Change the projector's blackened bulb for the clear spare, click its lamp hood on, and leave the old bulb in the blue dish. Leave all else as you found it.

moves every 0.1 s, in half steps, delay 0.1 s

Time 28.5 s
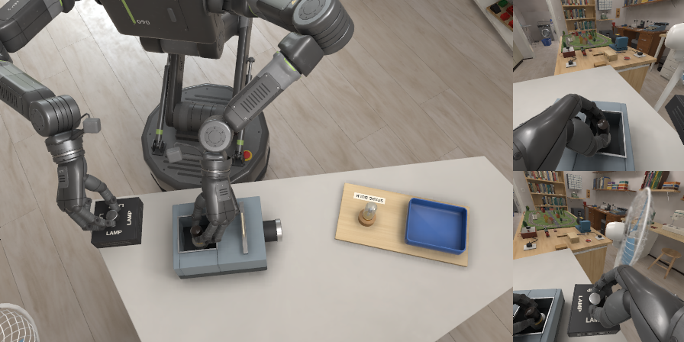C563 R419717344549585480471494404017t515529624i524561626m506561626r490543556l478542551e343691429 L461740344453584472448500586017t515470624i525437625m506438625r490460563l479461557e527669426

Lt509453472i496529487m503524486r500500497l500500498
Lt508449467i494531485m500527484r500499497l500500498
L496496501t508449466m500527483l500500498
Li494532484r500499497l500499498
Lm500528483r500499498l500499498
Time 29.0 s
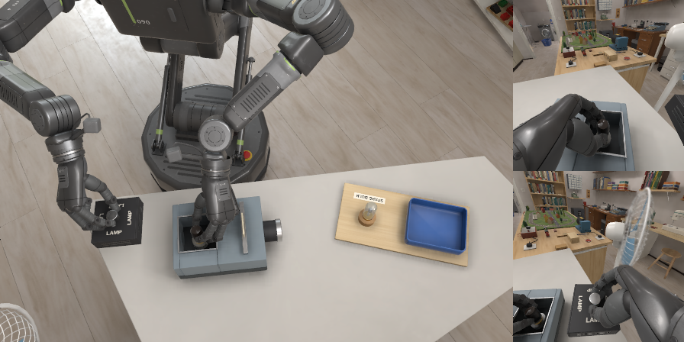C563 R419717344549585480471494404017t515529624i524561626m506561626r490543556l478542551e343691429 L461740344454584472448500586016t514469624i524437626m504439625r490459558l479460553e526669426

hold
hold
L496492501t509450467r500499499l500499499
L496470499
L496450499
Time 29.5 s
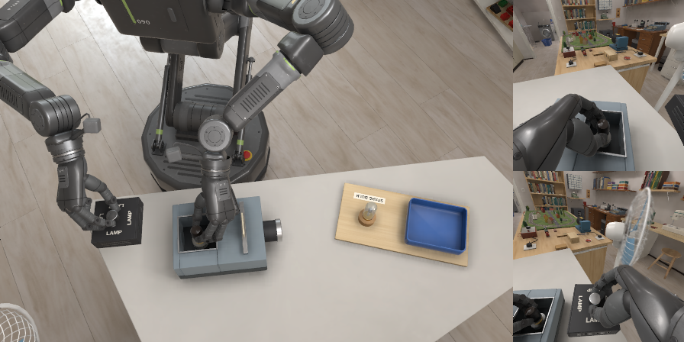C563 R419717344549585480471494404017t515529624i524561626m506561626r490543556l478542551e343691429 L461740344454584472448500585016t514469624i525437626m505438626r490458556l478458551e526669426

L496446501
hold
Li494533483r499499500
hold
hold
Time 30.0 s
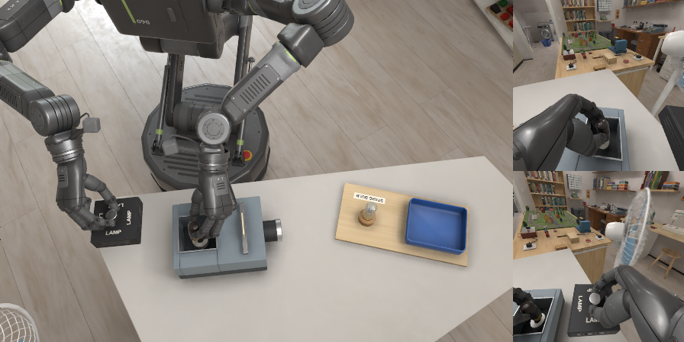C563 R419717344549585480471494404017t515529624i524561626m506561626r490543556l478542551e343691429 L461733344453584472448500586016t513468623i524437626m506438626r490458556l478458551e526666428

L499496502
L499490504t511453470i495532484m499526484
L499466502t510458477i495528487m499523487r500499499
Rt501515495i498490496 L501440502t509465483i496525489m499520489e509494511
L510418503501500498500t507472488i496521491m500516492l500500499e520498517
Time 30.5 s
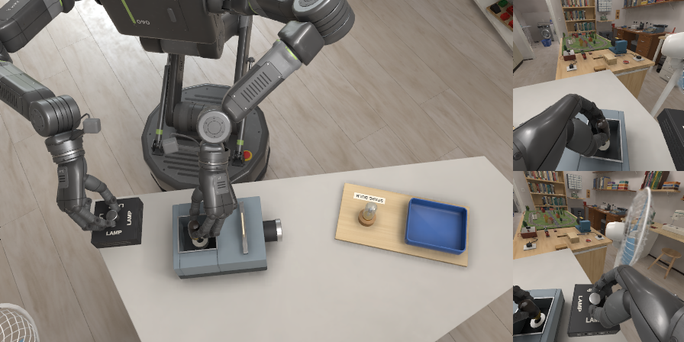C563 R419717344549585480471494404017t515529624i524561626m506561626r490543556l478542551e343691429 L461729344453584472448500586016t514469623i526437626m506438626r490457556l478458551e527665428

L525418506503498497500t506479492i494518493m501511495e523494522
L557432505507496492500t503482494i494518493m504501500e526488531
L586458508510494488500t499487497i495517495m502491505l501500500e532494533
L606480510513492485500t496491498i497514496m501487507e538506533
L610490509513492485500t496492498e536506532
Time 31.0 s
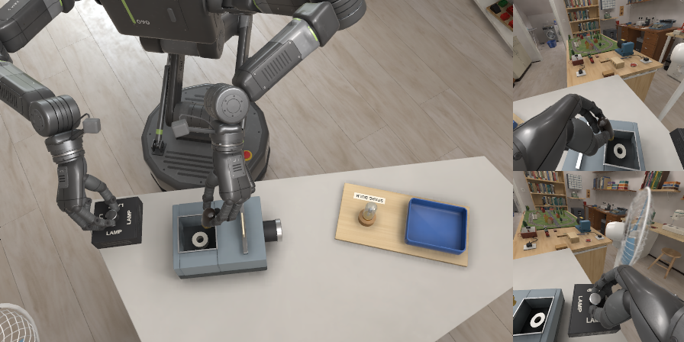C563 R419717344549585480471494404017t514529624i524561625m506561626r490543556l478542551e343691429 L474715345459588475446499584012t519468624i524433627m506449621r490456555l478458550e533663435

L610498509514492483500t499492498i498515496m501493503l500500501e530504530
L608498508511492485500t502492498i499512497m500504498
L608500510511490485500
L608500508511490485500t504490497
L608500508514492483500t503489497i498511496
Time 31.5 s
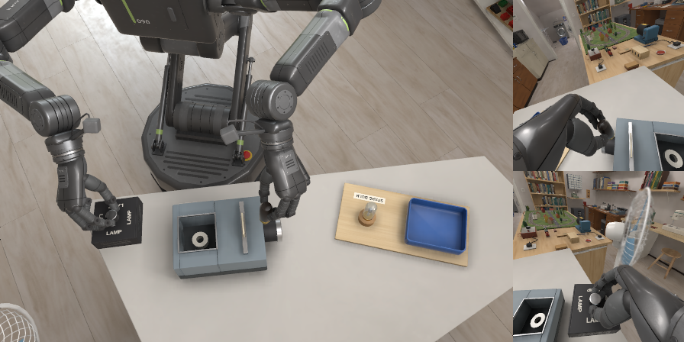C563 R419717344549585480471494404017t514529624i524561625m506561626r490543556l478542551e343691429 L503715347472594482439497580016t515471624i524437626m506443624r490456555l478458551e542665443

L610500509514492483500
L608500508513492485500t503486496i497512496e517518512
L610498509511492485500
L610500509511492485500i498512496
Rt503515495i498491497 L608498508512492483500
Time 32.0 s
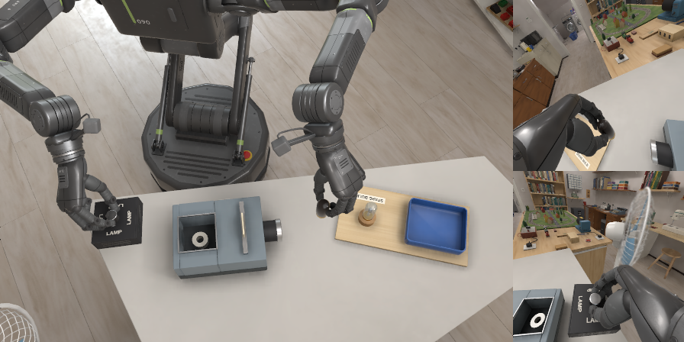C563 R419717344549585480471494404017t514529624i524561625m506561626r490543556l478542551e343691429 L531716349486599492434496575016t515471624i523437626m506443624r490456555l478458551e547669448

L606500508514492483500
L608500508512492483500
L608500508511492485500e500512492
L610500509511492485500e498512487
L608500508513492485500e492512479
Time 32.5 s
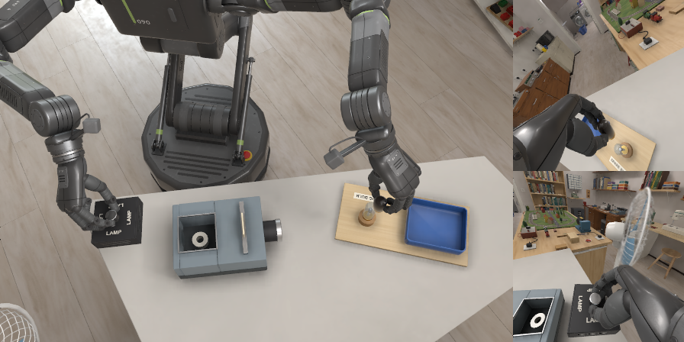C563 R419717344549585480471494404017t515529623i524561625m506561626r490543556l478542551e343691429 L560717351499600502429498570016t515471624i524437626m506443624r490456555l478458551e548670448

L608502508512492483500
L604516509511492485500
L598532507511492485500
L581558508
L563574507
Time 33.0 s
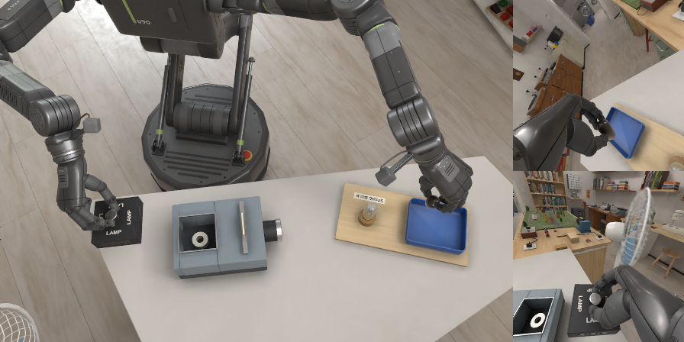C563 R419717344549585480471494404017t515529623i524561625m506561626r490543556l478542551e342691429 L586722354510599513424499565016t515471624i524437626m506443624r490456555l478458551e545674442

L542572507
L527556506
L510528503
Lt502487496i498513496m500500499
hold
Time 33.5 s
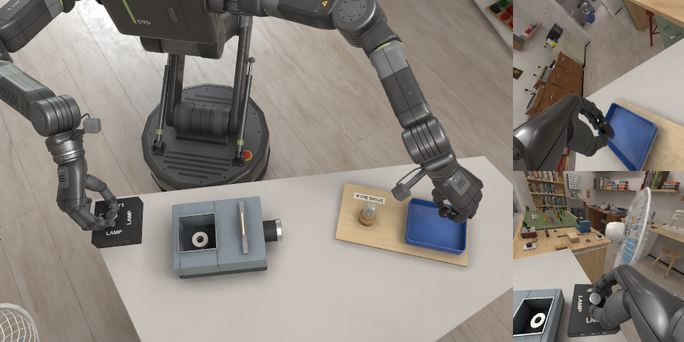C563 R419717344549585480471494404017t515529623i524561625m506561626r490543556l478542551e342691429 L595736354511598513424499565016t515471624i524437626m506443624r490456555l478458551e547681440

hold
L499496504
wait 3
Lm500500501
hold
L497494503
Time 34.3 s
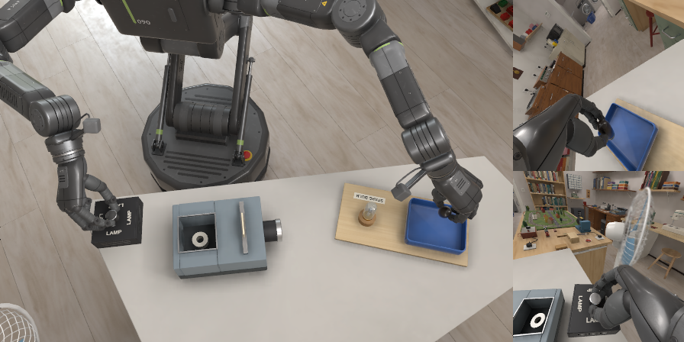C563 R419717344549585480471494404017t515529623i524561625m506561626r490543556l478542551e342691429 L595736354511599513424500565016t515471624i524437626m506443624r490456555l478458551e547681440

hold
hold
L497496503
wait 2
L505518512t503489497i498510496m500499500
L511538520t503491498i499509497m500498501
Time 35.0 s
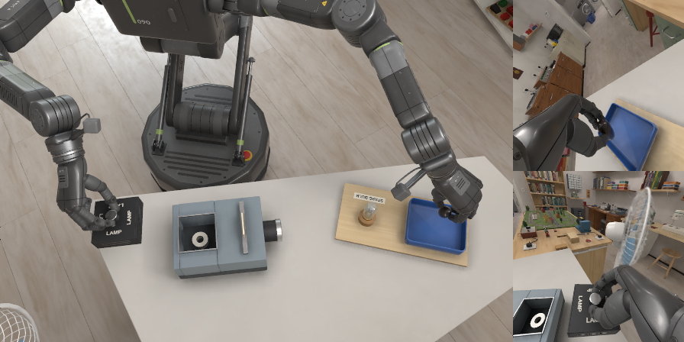C563 R419717344549585480471494404017t515529623i524561625m506561626r490543556l478542551e342691429 L595736354511599513424500565016t514470624i524437626m506442624r490456555l478458551e547681440

L512546521t503492499
L505538510t503493498i499508498m500501499
L494530498t502494499r500501501
L486522490i498507498m500501499l501501501
L481518486
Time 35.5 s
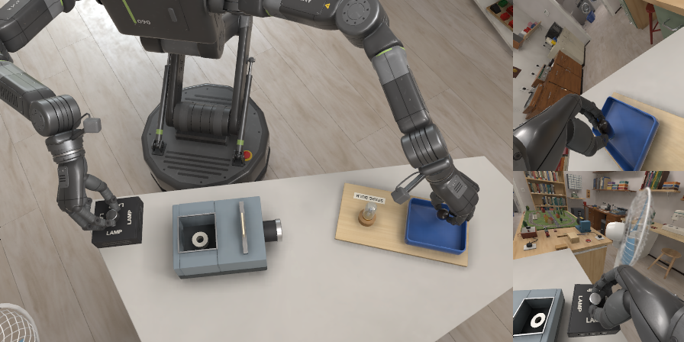C563 R419717344549585480471494404017t515529623i524561625m506561626r490543556l478542551e342691429 L597746356511599513424500565017t515471624i524437626m506442624r490457556l478458551e549684441

L483520486r500500501l501501501
L485522487l501500501
L487518488t501495499i500504499r500501502l501500502
L488518490r500501502
L488518492t500495499i500504499r500501502l500501502
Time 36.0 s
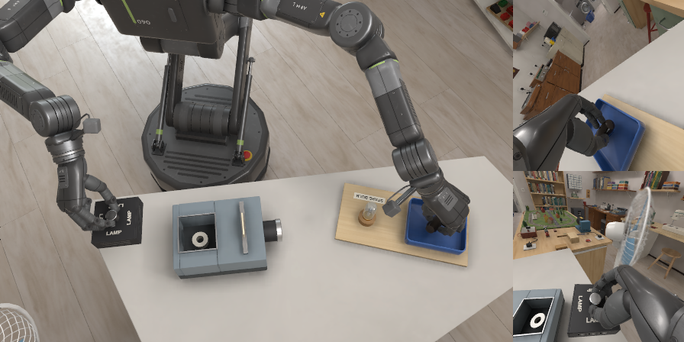C563 R419717344549585480471494404017t515529623i524561625m506561626r490543556l478542551e342691429 L593751352511598513424500565017t516471625i523438625m506441624r490457557l479459552e546686436

L487520494
L489520495i500501500r500500501
L492520498t501501500i500497501m500498501r500500502l501500502
Lt503505501i501492501m500494501l501501504
Lt504507501i500489501m500490501r500500502
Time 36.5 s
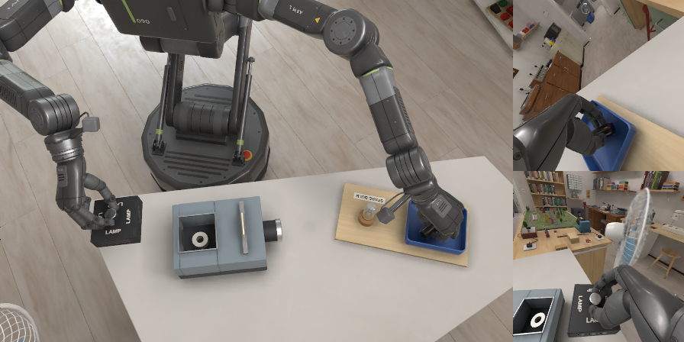C563 R418717344549585480471494404017t515529623i524561625m506561626r490543556l478542551e343691429 L591755350511599513424500565014t511470624i523441625m506440625r490458560l478460554e543688433

Li500491500m500491500r500500502l500501504
Lt502504500m500494500r500500502l500500502
Lt501502500m500498500r500500502
Lr500500502
Lm500501500
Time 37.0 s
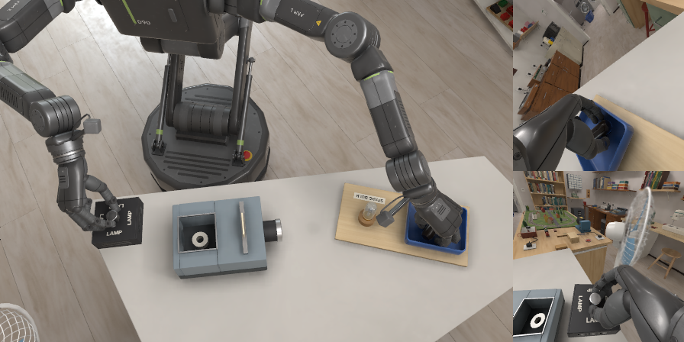C563 R419717344549585480471494404017t515529623i524561625m506561626r490543556l478542551e342691429 L591757350511599513424500565033t515477624i523430625m506429625r490458564l478461559e544688433

Lt500499500r500501501
L498496501r500501501
hold
Lr500501501
hold
L499480504e503504505
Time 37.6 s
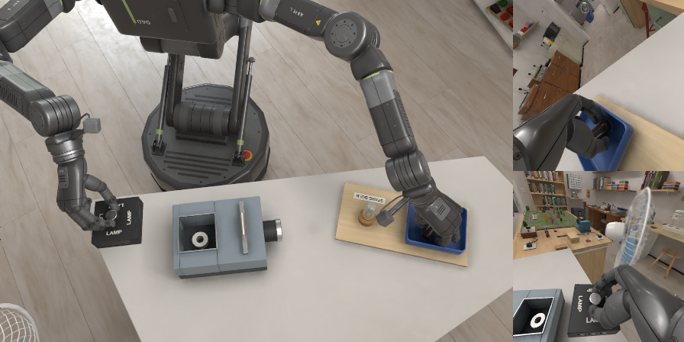C563 R419717344549585480471494404017t515529623i524561625m506561626r490543556l478542551e342691429 L591757350511599513424500565032t516477624i523429625m506430625r490460566l478461559e543688433

L499454504498500501500
L496424505494498505500t499504500i500496500m500496500
L492400506492498506500
L475400513492500506500
L445418521492500506500t500502500
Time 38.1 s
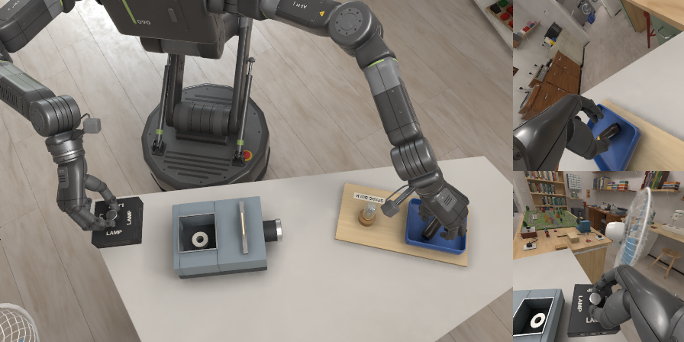C563 R419717344549585480471494404017t515529623i524561625m506561626r490543556l478542551e342691429 L591744350508599510423500564037t515479624i523427625m506427625r490460566l479461559e545684437

L420446530491500508500
L404474533493498508500e528486552
L397494535494498506500e524498543
L396502533494500505500e519504533
L407502530494500505500
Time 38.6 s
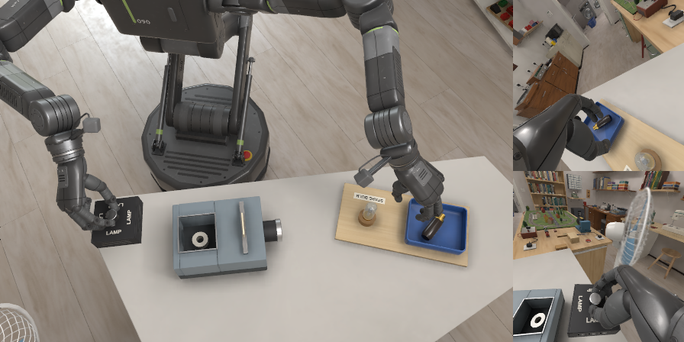C563 R419717344549585480471494404017t515529623i524561625m506561626r490543556l478542551e342691429 L572732355503600503423500564040t515481624i524425625m506426625r490460566l479461559e552678450

L428500524496500505500
L453500517
hold
L494498505499500502500
hold
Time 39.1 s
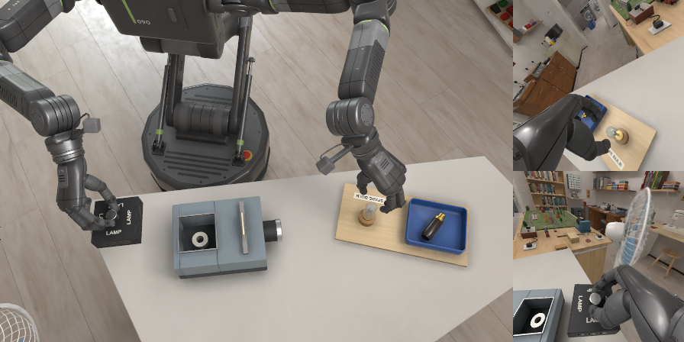C563 R419717344549585480471494404017t515529623i524561625m506561626r490543556l478542551e343691429 L556733360501600500423501564040t515481624i524425625m506426625r490460566l479461559e554678454

hold
hold
L497514503
L495532503
L497544503
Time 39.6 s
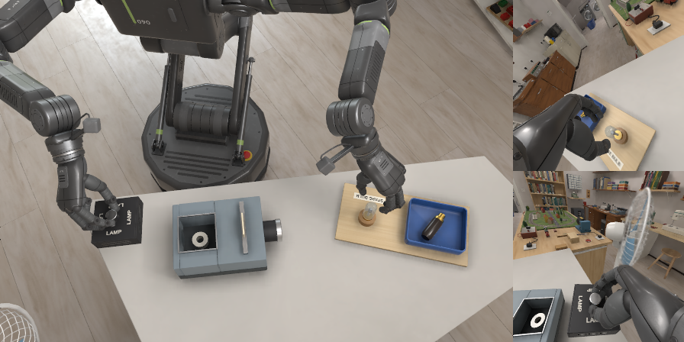C563 R419717344549585480471494404017t515529623i524561625m506561626r490543556l478542551e343691429 L556735360500600500423500564040t515481624i524425625m506426625r490460566l479461559e554678454

L499540504
L499538504
L497532503
L498518501
hold
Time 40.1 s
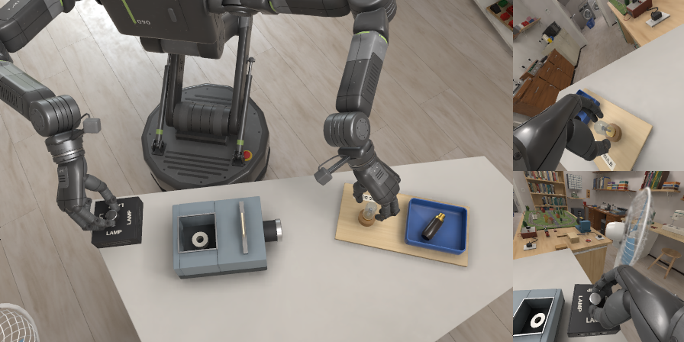C563 R419717344549585480471494404017t515529623i524561625m506561626r490543556l478542551e343691429 L556745360500600500423500564040t515481624i524425625m506426625r490460566l479461559e554681453

L499496502
Rt502515496m500495498 Lt500496500i500503500m500503500
Lt500494500i500505500m500505500
Li500505500m500505500
Lt500495500i500505500m500505500
Lt500496500i500505500m500505500
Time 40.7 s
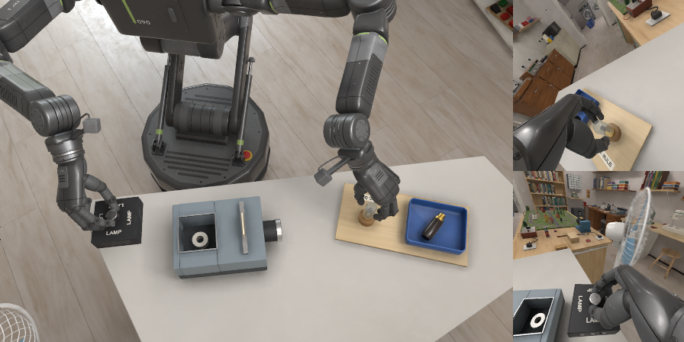C563 R419717344549585480471494404017t515529624i524561625m506560625r490543556l478542551e343691429 L556746360500600500423500564030t515475624i523430625m506430625r490460566l479461559e554681453

Lt500496500i500505500m500505500
Lt500496500i500505500m500505500
Lt500495500i500505500m500505500
Lt500499500i500501500m500501500
Lt500493498i500503499m500503498r500500499
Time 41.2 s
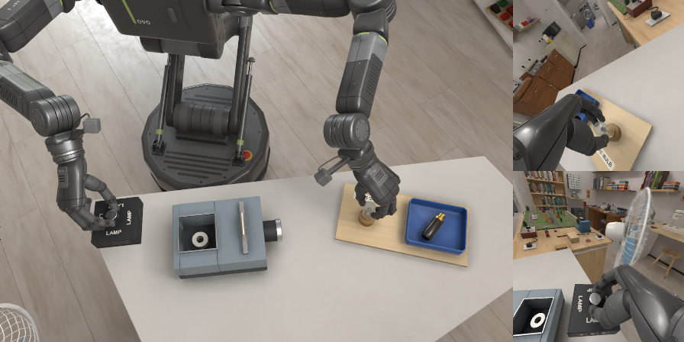C563 R419717344549585480471494404017t515529624i524561625m506560625r490543556l478542551e343691429 L556746360500600500423500564021t515472625i524436626m506436626r490460566l479461559e554681453

Lt501486496i499505498m500506497r500500497l501500498
Lt502482494i499508497m499508496
L497494503r500500497l501500497
L497482503t501483495i499509498m499509497r500500497
L499468504m500509497l501500497
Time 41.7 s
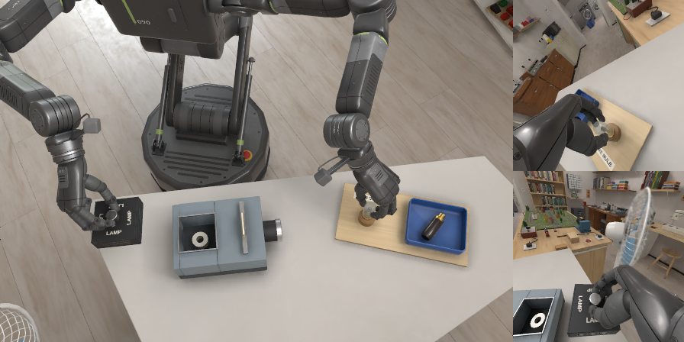C563 R419717344549585480471494404017t515529624i524561625m506560625r490543556l478542551e343691429 L556745360500600500423500564018t516470624i524436625m506436625r490460563l479461557e554681453

L499458502r500500497
L499460504
L497474501i498509497r500499497l500500498
hold
hold
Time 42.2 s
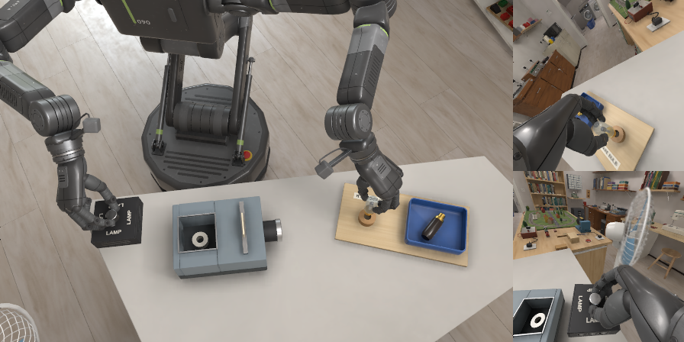C563 R419717344549585480471494404017t515529624i524561625m506560625r490543556l478542551e342691429 L556738360500600500423500564018t515470624i524437626m506437625r490460559l479461553e554679454

Lm500508497r500499498l500499499
L499496504
hold
Lr499499499l500499499
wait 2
L487470500500510500500r500498499l500499499e501500502
L475440499500520500500e502496507
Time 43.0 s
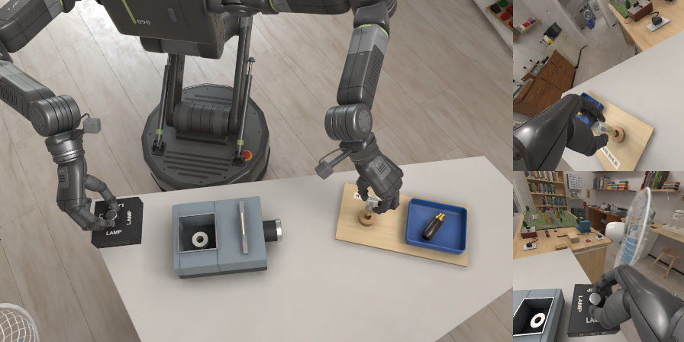C563 R419717344549585480471494404017t515529624i524561625m506560625r490543556l478542551e343691429 L556738360500600500423500564018t515470624i524437625m506437625r490458556l478459551e554679454

L461412496500530500500
L455406497500534500500
L439412494500536500500
L427430492500538500500
L410454487500538500500
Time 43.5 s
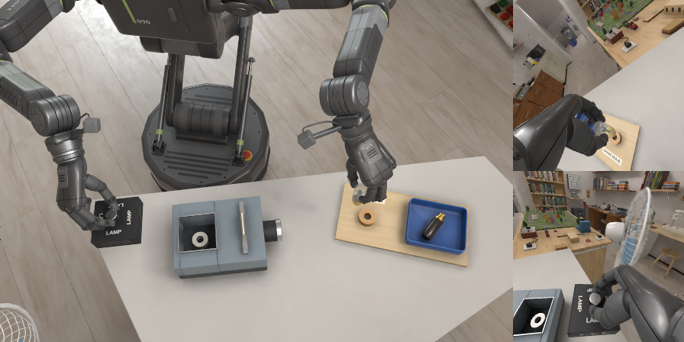C563 R419717344549585480471494404017t515529624i524561625m506560625r490543556l478542551e342691429 L544718358500600500443500582018t515470624i524437625m506437625r490456556l478458551e553675455

L398474485500538500500
L390490485500538500500
L389494487500536500500e474484469
L387496486500536500500
L388498484499536502500
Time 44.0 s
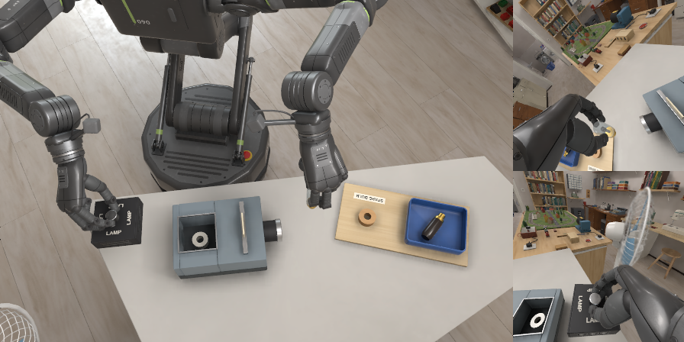C563 R419717344549585480471494404017t515529624i524561625m506560625r490543556l478542551e343691429 L519714354501600500473500596018t515470624i524437625m506437625r490456556l478458551e547668450

L386498484499538502500
L387498486499536502500
L389496487500536500500
L390496485499536502500
L388496484499536502500e452498452
